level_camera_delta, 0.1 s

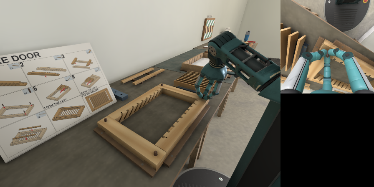R 282 310 538, -11 99 9, -65 -1 -76, 5, tips 0 -10 152, 10 6 152, -10 6 152. Base. Camera 357, -1 48 88, 100 2 0

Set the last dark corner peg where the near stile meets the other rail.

R500499500499500499502t500498500i501500500m500500500 B500500500
